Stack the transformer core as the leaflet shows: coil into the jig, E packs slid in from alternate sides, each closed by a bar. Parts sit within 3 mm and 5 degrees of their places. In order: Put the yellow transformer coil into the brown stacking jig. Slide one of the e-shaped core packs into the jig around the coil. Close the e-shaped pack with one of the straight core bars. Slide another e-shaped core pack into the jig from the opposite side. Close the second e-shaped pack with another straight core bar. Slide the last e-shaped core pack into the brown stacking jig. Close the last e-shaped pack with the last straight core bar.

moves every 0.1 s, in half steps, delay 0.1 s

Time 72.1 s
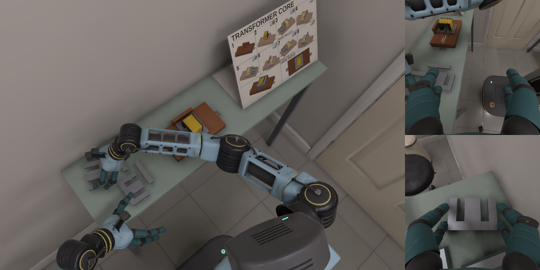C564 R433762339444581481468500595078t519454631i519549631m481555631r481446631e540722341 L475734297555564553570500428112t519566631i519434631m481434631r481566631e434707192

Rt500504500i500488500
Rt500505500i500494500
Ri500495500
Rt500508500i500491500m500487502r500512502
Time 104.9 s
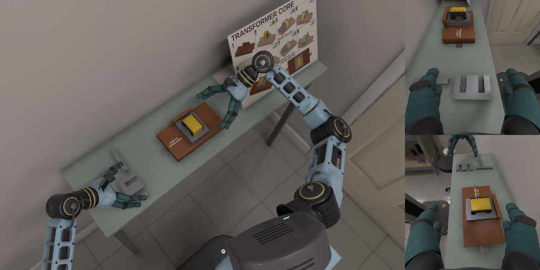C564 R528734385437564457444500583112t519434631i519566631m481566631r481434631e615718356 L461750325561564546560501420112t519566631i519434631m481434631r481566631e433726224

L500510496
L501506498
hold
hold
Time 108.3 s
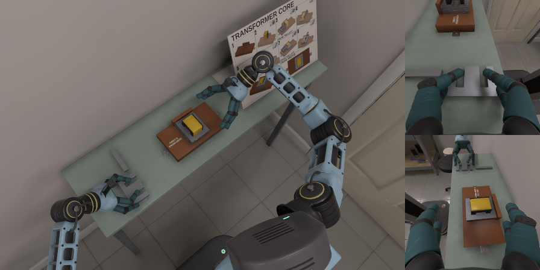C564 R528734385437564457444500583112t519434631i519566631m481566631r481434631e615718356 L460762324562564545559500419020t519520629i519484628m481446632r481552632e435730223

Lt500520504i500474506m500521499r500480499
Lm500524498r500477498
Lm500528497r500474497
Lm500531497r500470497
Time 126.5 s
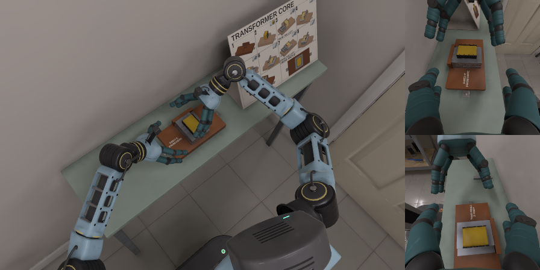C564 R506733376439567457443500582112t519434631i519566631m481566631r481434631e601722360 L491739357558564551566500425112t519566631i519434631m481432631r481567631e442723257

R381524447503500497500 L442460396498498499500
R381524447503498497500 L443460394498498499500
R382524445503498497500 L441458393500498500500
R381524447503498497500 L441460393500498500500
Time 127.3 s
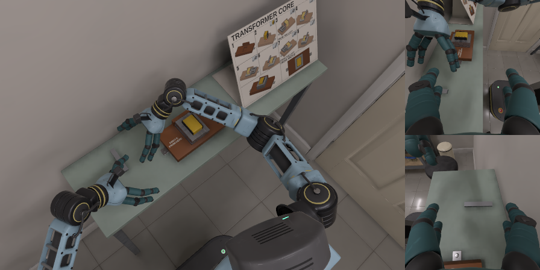C564 R462743357444571458441500580112t519434631i519566631m481566631r481434631e566723357 L469725320555564553569500428112t519566631i519434631m481434631r481567631e430718222

R414534462503500497500 L473480448
R441536475 L482486465500500500500
R465536484 L489490479
R485528494 L498494488
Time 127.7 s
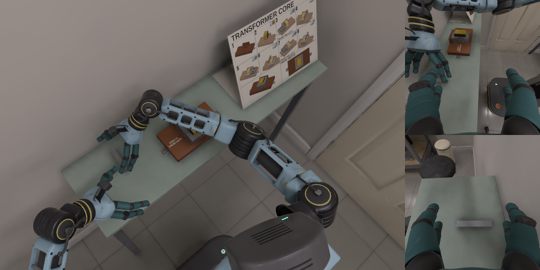C564 R449748351446573459440501580112t519434631i519566631m481566631r481434631e551720351 L464722312555564553569500428112t519566631i519434631m481434631r481567631e430715211

R494520498
R500512500
hold
hold
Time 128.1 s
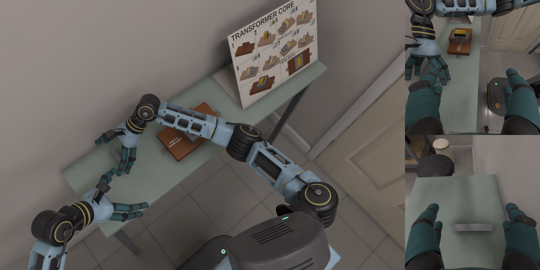C564 R446752350445573459440500580112t519434631i519566631m481566631r481434631e549721349 L464721310555564553569500428112t519566631i519434631m481434631r481567631e430714210

R504500500
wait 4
R504498500 L504500501
L506500502
hold
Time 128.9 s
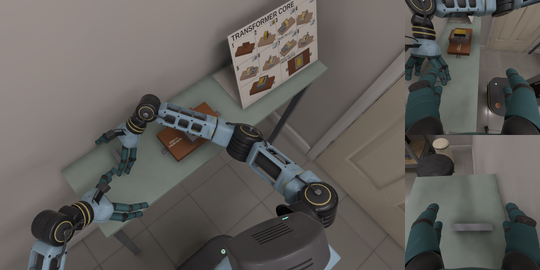C564 R446753350445573459441500580112t519434631i519566631m481566631r481434631e549721349 L464721311555564553569500428112t519566631i519434631m481434631r481567631e430714210

hold
L503498499
hold
R504502500t500501500i500499500m500499500r500501500
R504520500t500506502i500491503m500491503r500509503
R506540502500498500500t500502500i500499500m500499500r500502500
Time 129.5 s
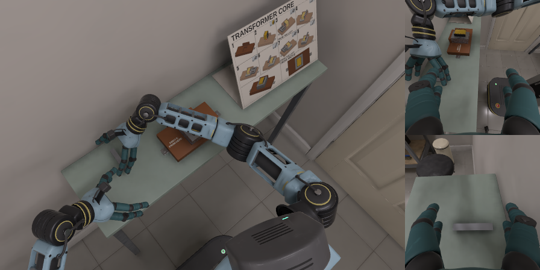C564 R446753350445573459441500580112t519434632i519565631m481566631r481434631e549721349 L464721311555564553569500428112t519566631i519434631m481434631r481567631e430714210

R504546501t500507502i500489503m500489503r500511503
R504538501t500512503i500480504m500480504r500520504
R503524499t500498499i500503499m500502499r500497499
R503514499m500508497r500492497
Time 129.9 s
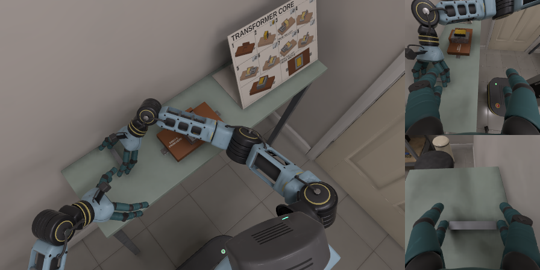C564 R447760350445573459440500580092t519444634i519552635m481553635r481447635e549723348 L464721311555564553569500428112t519566631i519434631m481434631r481567631e430714210

R503510499i500513496m500512496r500488496
R502504501r500494497
Rm500503499
hold
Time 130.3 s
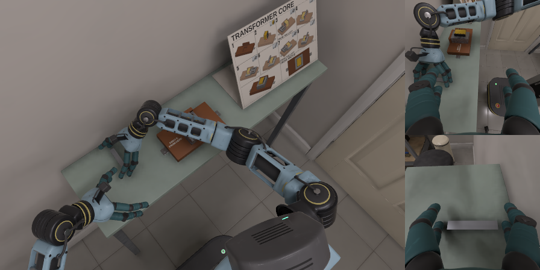C564 R447762350446573459440500580111t519436632i519563632m481564631r481436631e549724348 L464721311555564553569500428112t519566631i519434631m481434631r481567631e430714210

Rm500499500
hold
Rr500500501
Rt500505500i500494500m500494500r500507501
Rt500511500i500488500m500488500r500513501
Rt500511500m500488500r500512500
Rt500510500i500489500m500489500r500510500
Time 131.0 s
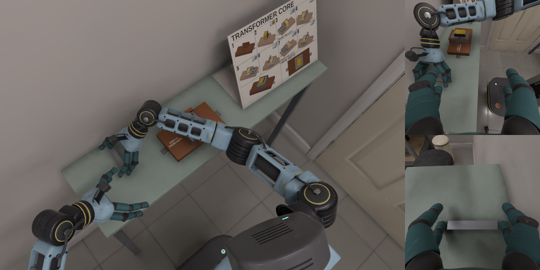C564 R447762350445573459440500580097t519443632i519557632m481557631r481443632e549724348 L464721311555564553569500428112t519566631i519434631m481434631r481567631e430714210

Rt500501500i500497501m500496501r500503501
Rt500509501i500483502m500481502r500518502
Rt500520501i500467499m500463499r500537500
Rt500528499i500456494m500451494r500549495
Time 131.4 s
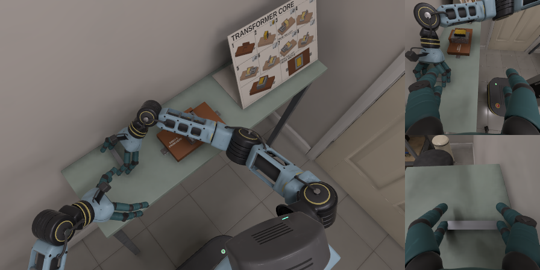C564 R447762350445573459440500580084t519449632i519549632m481553631r481445632e549724348 L464721311555564553569500428112t519566631i519434631m481434631r481567631e430714210

Rt500522498r500549494
Rt500486498i500523499m500495499r500506499
Rm500494499r500507498
Rr500509498
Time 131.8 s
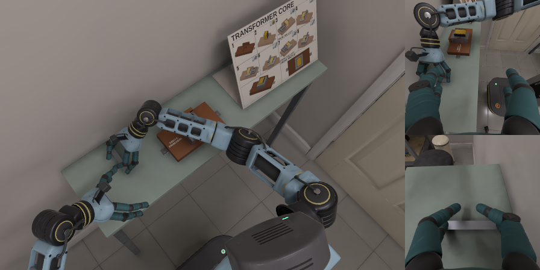C564 R447762350445573459440500580025t519472631i519514629m481552631r481446632e549724348 L464721311555564553569500428112t519566631i519434631m481434631r481567631e430714210

Rm500491500r500510499
Rt500498500m500490500r500511500
Rm500488501r500512501
Rm500487501r500513501
Rm500486502r500514502
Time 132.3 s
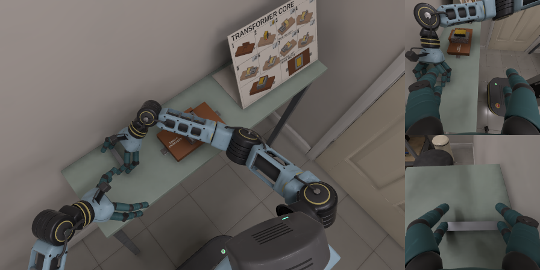C564 R447762350445573459440500580079t519452631i519548631m481554630r481447630e549724348 L464721311555564553569500428112t519566631i519434631m481434631r481567631e430714210

Rm500485502r500515502
Rm500484502r500516502
Rm500483502r500517502
R503494499m500481501r500518502
R504480500m500480501r500519502
R506460500m500479501r500520502
R514434503m500478501r500521501
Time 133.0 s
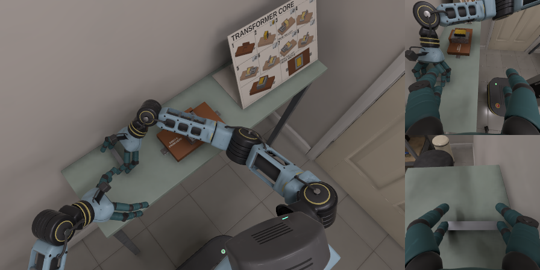C564 R447760350445573459440500580079t519452631i519548631m481554630r481447630e549724348 L464721311555564553569500428112t519566631i519434631m481434631r481567631e430714210

R525414508m500477501r500522501
R553412519m500476501r500523501
R583424530m500475501r500524501
R606446542500498500500m500474501r500525501
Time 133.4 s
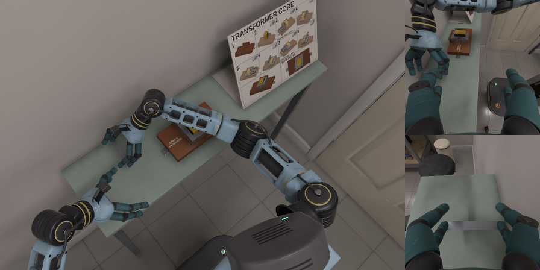C564 R452747352445573459440500580080t519452631i519548631m481553630r481447631e553720352 L464721311555564553569500428112t519566631i519434631m481434631r481567631e430714210

R618464549m500473500r500526500
R624476551498496499500m500473500r500527500
R626480550m500472500r500528500
R626482550499496497500m500471500r500529500e593506515
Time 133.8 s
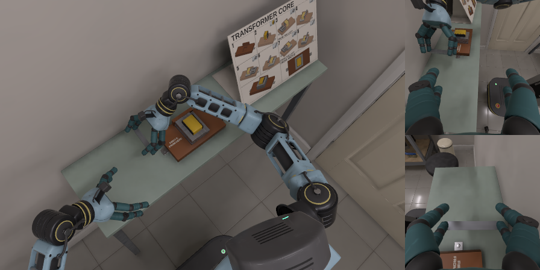C564 R469741360445573459440499580080t519452631i519548631m481553630r481447631e569721359 L464721311555564553569500428112t519566631i519434631m481434631r481567631e430714210

R626482550m500470499r500530499
R626482550m500469499r500531499
R626482552500496500500m500468499r500532499
R626482552r500533498
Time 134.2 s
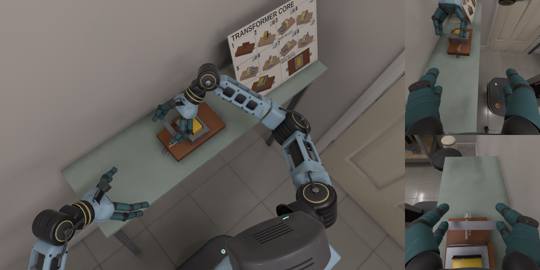C564 R493737370446573459439500579080t519452631i519548631m481553630r481447631e586721361 L464721311555564553569500428112t519566631i519434631m481434631r481567631e430714210

R624486551m500467498r500534498
R612500544m500466498
R595516537499496497500m500465498r500535497
R566532524m500464498r500536497
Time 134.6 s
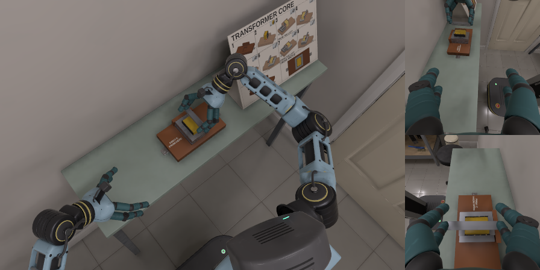C564 R513736378446573458438499578080t519452631i519548631m481553630r481447631e602719360 L464721311555564553569500428112t519566631i519434631m481434631r481567631e430714210

R540542514m500463497r500537497
R517536505m500462497r500537496
R506526500m500461497r500538496
R503512499m500461496r500539496
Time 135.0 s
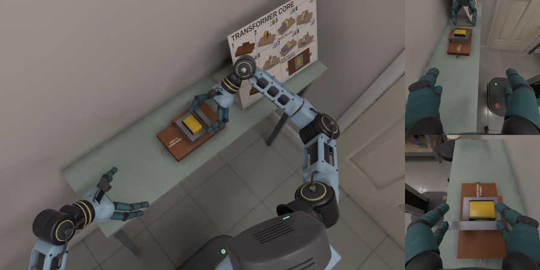C564 R520742381447573457437500577080t519452631i519548631m481553630r481447631e608720359 L464721311555564553569500428112t519566631i519434631m481434631r481567631e430714210

Rm500460496r500540496
Rm500459496
Rm500458495r500541495
Rm500457495
Rr500542495
Rm500456495
R499498497r500543495
Rm500455495
Rm500455494r500544495
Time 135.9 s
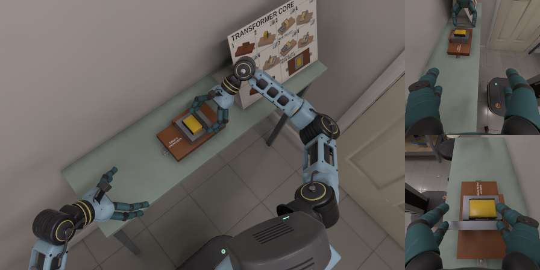C564 R520743381448573457437500577080t519452631i519548631m481553631r481447631e608720358 L464721311555564553569500428112t519566631i519434631m481434631r481567631e430714210

Rm500454494
Rr500545494
Rm500453494
hold
Rt500492502i500503501
Rt500485499i500510499
Rt500478495i500516496
Rt500474490i500517496
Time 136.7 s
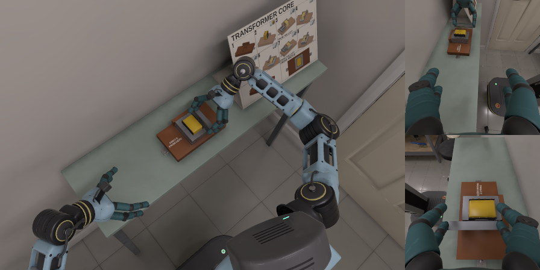C564 R520743381448573457437500577090t519445632i519551632m481553631r481447631e608720359 L464721311555564553569500428112t519566631i519434631m481434631r481567631e430714210

Rt500478490i500516494
Rt500484492i500512496r500546494
Rt500488493i500510496
Rt500490494i500507498
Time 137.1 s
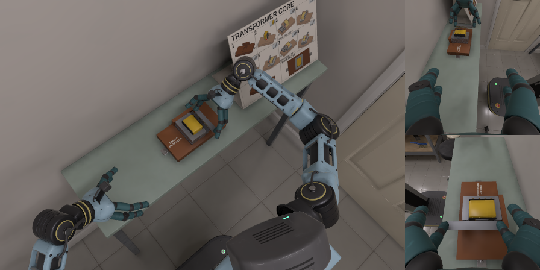C564 R520743381448573457437500577112t519420623i519567627m481553631r481447631e608720359 L464721311555564553569500428112t519566631i519434631m481434631r481567631e430714210

Ri500506498
hold
hold
R500510496
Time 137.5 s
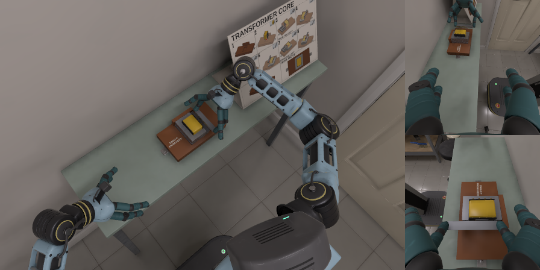C564 R520743381448573457437500577112t519408615i519577624m481553631r481447631e608720359 L464721311555564553569500428112t519566631i519434631m481434631r481567631e430714210

R498524495
R498530495499502502500
R497528497
R499522497
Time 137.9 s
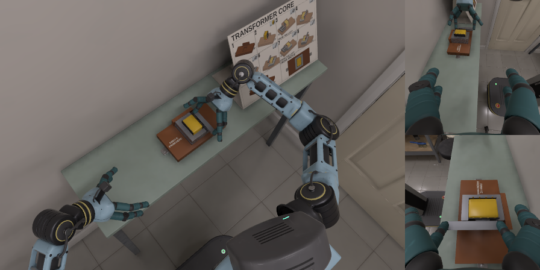C564 R519746380447573457437500577112t519408615i519577624m481553631r481447631e608721358 L464721311555564553569500428112t519566631i519434631m481434631r481567631e430714210

R498516495
R498512495
hold
hold
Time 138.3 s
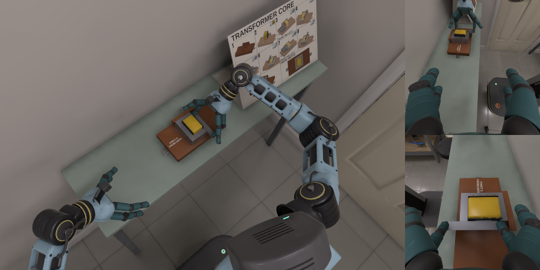C564 R519750380447573457437500578112t519408615i519577624m481553631r481447631e608722357 L464721311555564553569500428112t519566631i519434631m481434631r481567631e430714210

R501500498
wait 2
Ri500506497m500505500r500495500
hold
Rm500505500r500495500
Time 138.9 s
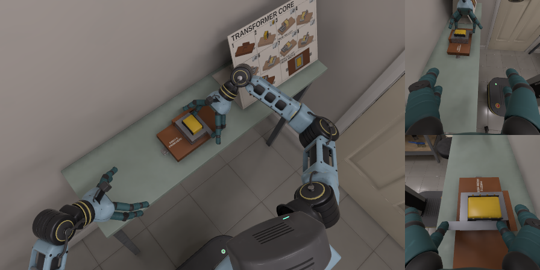C564 R519751380447573457437500578112t519408615i519577624m481553631r481447631e608723357 L464721311555564553569500428112t519566631i519434631m481434631r481567631e430714210

Ri500505498m500505500r500495500
Ri500504498
Ri500505497m500501500r500498500
Ri500506496
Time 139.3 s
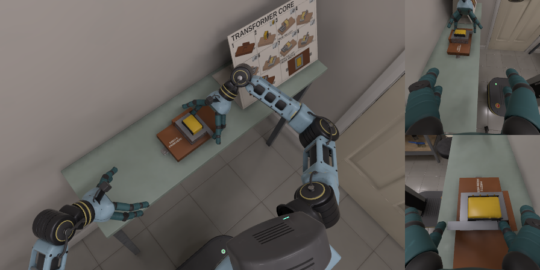C564 R519750380447573457437500578112t519408615i519585620m481559631r481441631e608723357 L464721311555564553569500428112t519566631i519434631m481434631r481567631e430714210

Rr500501500
Ri500505497
hold
hold
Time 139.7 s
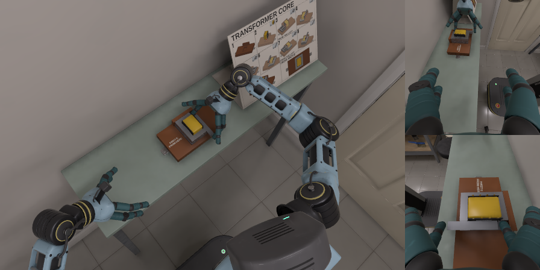C564 R519750380447573457437500578112t519408615i519591616m481559631r481441631e608723357 L464721311555564553569500428112t519566631i519434631m481434631r481567631e430714210

R507498503500512500500
R513498505500526500500
R518496509500536500500i500501499
R518496509502538501500
R509498510500526500500
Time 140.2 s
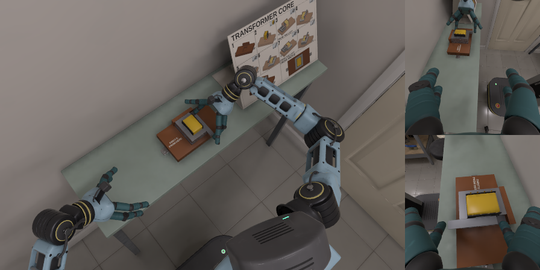C564 R520750381442573464447500585112t519408615i519592615m481559631r481441631e613721356 L464721311555564553569500428112t519566631i519434631m481434631r481567631e430714210

R500500511500514500500
R494502510
R492502510
R490500509r500501501
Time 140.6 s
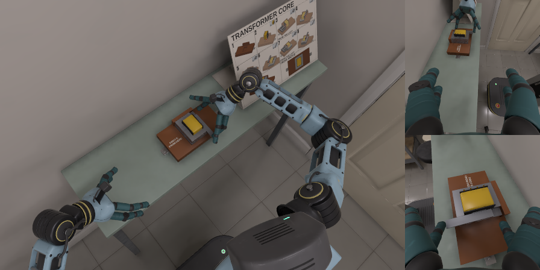C564 R521750383438573471457500590112t519408615i519593614m481559631r481441631e616720355 L464721311555564553569500428112t519566631i519434631m481434631r481567631e430714210

R490500509
R490500509r500502502
R490500509r500503502
R493500508r500504502
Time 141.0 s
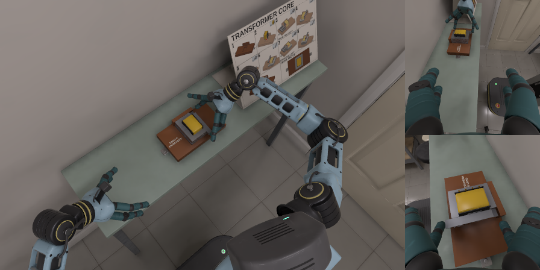C564 R519751385438573471457500590112t519408615i519593614m481559631r481440631e614721356 L464721311555564553569500428112t519566631i519434631m481434631r481567631e430714210

R493500506r500505501
R497500503r500504500
R497500501r500500499
Rr500497497
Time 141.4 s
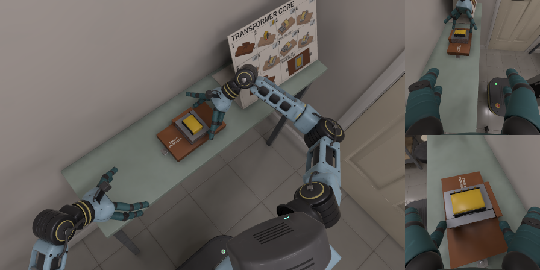C564 R518751387438573471457500590112t519408615i519593614m481559631r481444632e612722356 L464721311555564553569500428112t519566631i519434631m481434631r481567631e430714210

Rr500495497
Rr500498499
hold
hold
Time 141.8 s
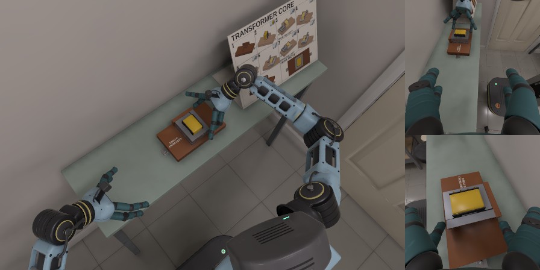C564 R517751387438573471457500590112t519408615i519593614m481559631r481441630e611722356 L464721311555564553569500428112t519566631i519434631m481434631r481567631e430714210

R503484497t500526516i500473517m500507501r500493501
R507468494r500493501
R512446492499506504500m500506500
R516432491498510506500
R527418491496516509500
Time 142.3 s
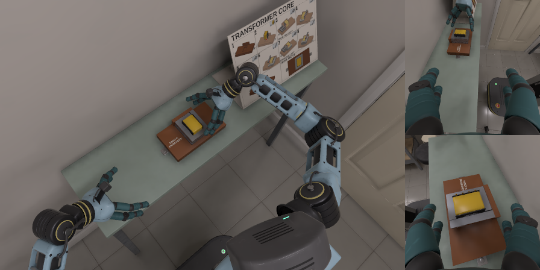C564 R518747386438573471458500591112t519432630i519570630m481565631r481434631e613720357 L464721311555564553569500428112t519566631i519434631m481434631r481567631e430714210

R533410492496518511500
R536412495495520513500i500499500
R532420495496518511500
R526436495496514509500
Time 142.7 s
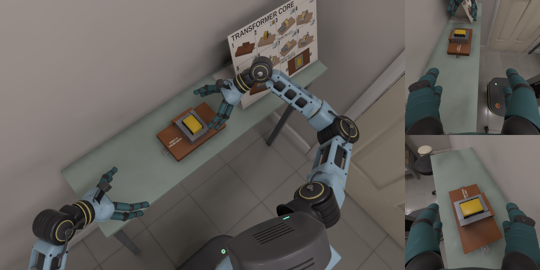C564 R522734385432569476467500594112t519434631i519566631m481566631r481434631e621714354 L464721311555564553569500428112t519566631i519434631m481434631r481567631e430714210

R521450495497510507500
R514468497
R510478497499504504500
hold
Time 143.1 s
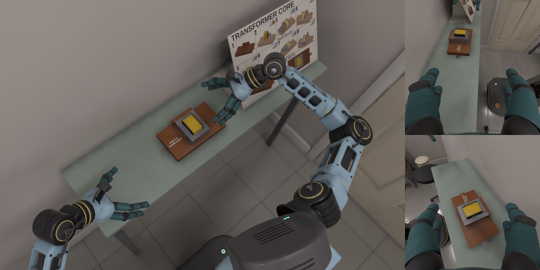C564 R527722385426565481475500597112t519434631i519566631m481566631r481434631e626709352 L464721311555564553569500428112t519566631i519434631m481434631r481567631e430714210

hold
hold
hold
hold
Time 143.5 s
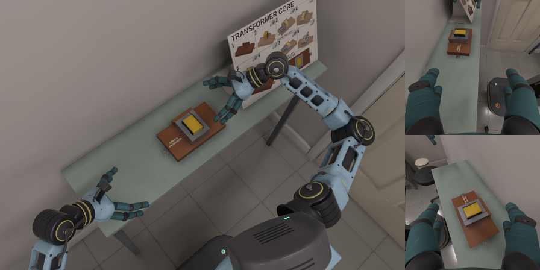C564 R527721385425564481476500597112t519434631i519566631m481566631r481434631e627708352 L464721311555564553569500428112t519566631i519434631m481434631r481567631e430714210

hold
R501500498
hold
hold
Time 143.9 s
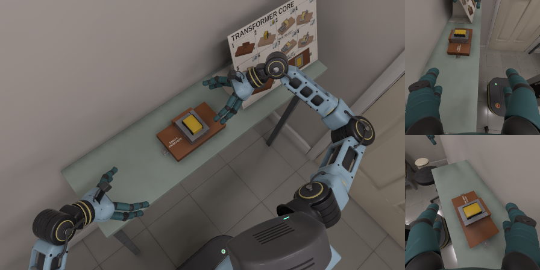C564 R527721385425564481476500597112t519434631i519566631m481566631r481434631e627709352 L464721311555564553569500428112t519566631i519434631m481434631r481567631e430714210

hold
hold
hold
hold
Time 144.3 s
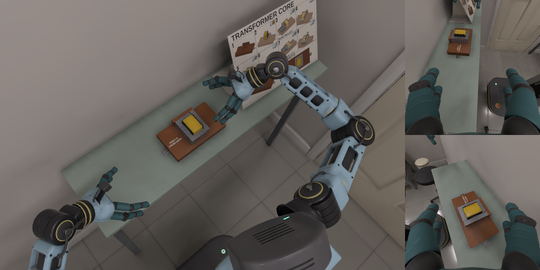C564 R527721385425564481476500597112t519434631i519566631m481566631r481434631e627709352 L464721311555564553569500428112t519566631i519434631m481434631r481567631e430714210

done
